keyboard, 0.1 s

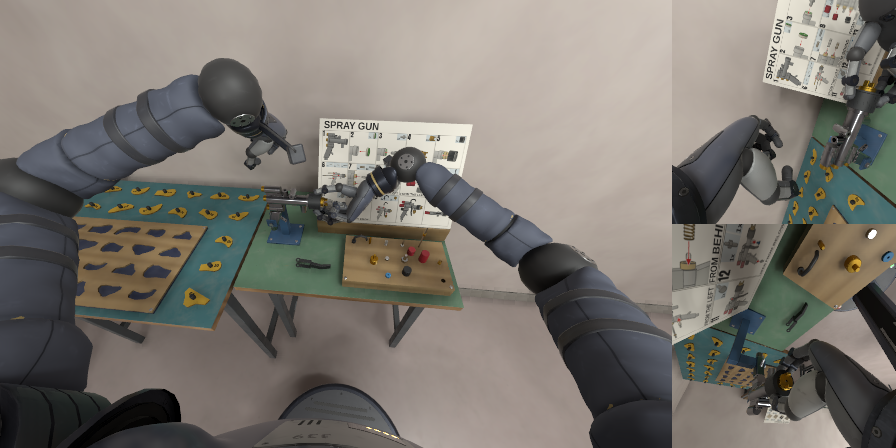R -41 375 415, -99 2 12, -2 95 -32, 32, tips 15 22 124, 24 69 126, 6 70 125, -10 41 57, -22 41 52. L -164 272 443, -47 85 23, -44 0 -90, 18, tips 17 -24 106, 17 -70 107, 6 -43 75, -10 -40 66, -22 -39 60. Base. Camera 1394, 0 74 67, 100 0 0

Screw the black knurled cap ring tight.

R> d1 r1 k2 x15 L> x1
